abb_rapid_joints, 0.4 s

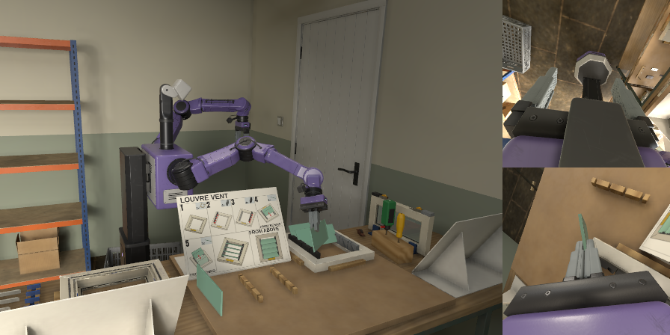R joints 114 -1 -65 76 41 -64 -66, 440 -669 181, -28 -54 -79, -61 74 -29, 5. L joints 152 20 38 76 4 -111 65, 524 181 370, 0 0 -100, 0 -100 0, 94. Torso joints 748. Base. Camera -380 -1768 708, 43 87 -22, 90 -44 3
T_ROB_R: MoveAbsJ [114.4,-0.7,-65.2,75.9,41.2,-64.2,-66.3], vmax, fine, tool0;
T_ROB_R: g_MoveTo 4.6;
T_ROB_L: MoveAbsJ [151.6,20.0,38.4,75.9,4.0,-111.2,65.0], vmax, fine, tool0;
T_ROB_L: g_MoveTo 94.0;
Set_torso [747.8];
Set_base [0.0,0.0,0.0];

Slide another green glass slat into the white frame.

T_ROB_R: MoveAbsJ [105.3,-12.4,-68.4,67.6,49.1,-86.3,-17.3], vmax, fine, tool0;
T_ROB_R: g_MoveTo 0.4;
T_ROB_L: MoveAbsJ [151.6,20.1,38.4,76.2,3.8,-111.0,65.0], vmax, fine, tool0;
